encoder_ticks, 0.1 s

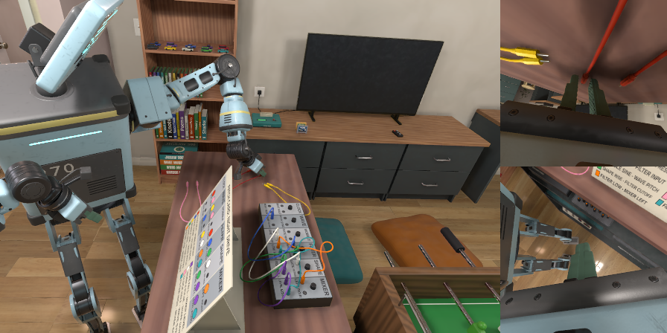R joints 99 31 -78 131 -86 69 -9, 288 9 185, -16 50 -85, 95 30 0, 0. L joints 53 114 -92 124 31 -61 -35, 134 677 20, -6 65 -76, -99 -10 -1, 18. Torso joints 469. Base. Camera 1005 -9 781, -68 48 -55, 54 84 7
3175,2401,1161,3536,1065,2838,1943,0,2654,3343,999,3462,2397,1349,1648,18,469,0,0,2048

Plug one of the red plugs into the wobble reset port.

3175,2400,1161,3536,1065,2838,1943,0,2652,3334,994,3456,2392,1349,1655,18,469,0,0,2048
